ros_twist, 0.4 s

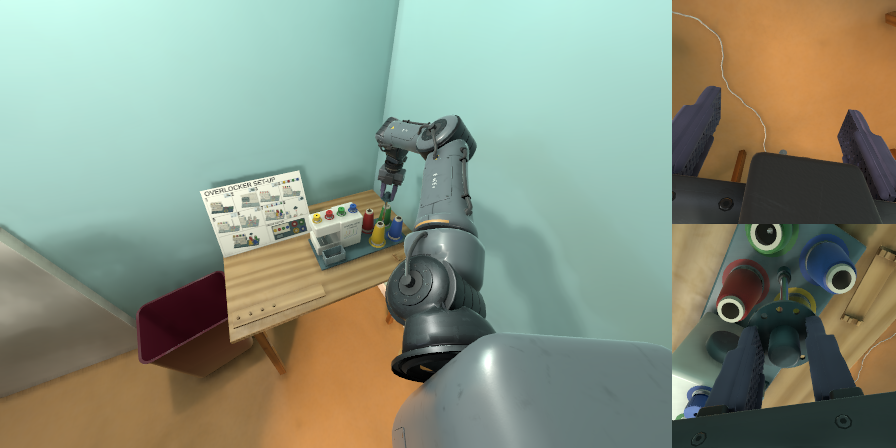R 2 -859 238, 0 0 -100, -92 39 0, 34. L 463 -7 10, 0 0 -100, 0 -100 0, 94. Base. Head -86 44. Camera 166 -82 802, 5 -72 -69, -100 -7 0

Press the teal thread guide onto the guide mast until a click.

right_twist: {linear: {x: 0.005, y: 0.005, z: 0.062}, angular: {x: 0.00, y: 0.00, z: 0.00}}
right_gripper: {position: 0.034}
left_twist: {linear: {x: 0.000, y: 0.000, z: 0.000}, angular: {x: 0.00, y: 0.00, z: 0.00}}
left_gripper: {position: 0.094}
cmd_vel: {linear: {x: 0.000, y: 0.000}, angular: {z: 0.000}}
head: {pan: 0.00, tilt: 0.00}
